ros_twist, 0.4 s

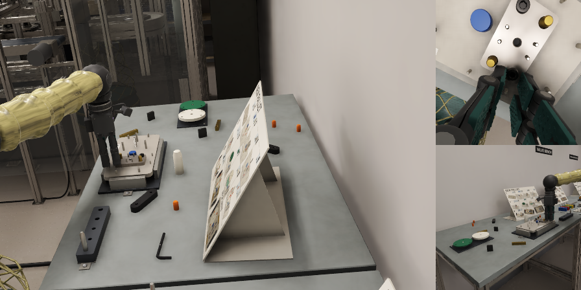R 548 -376 72, 1 1 -100, -27 -96 -1, 18. Base. Camera 227 -1653 672, 42 80 -42, 86 -50 -8

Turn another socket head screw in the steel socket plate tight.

twist: {linear: {x: 0.007, y: -0.031, z: 0.000}, angular: {x: -0.02, y: -0.01, z: 1.86}}
gripper: {position: 0.016}
cmd_vel: {linear: {x: 0.000, y: 0.000}, angular: {z: 0.000}}
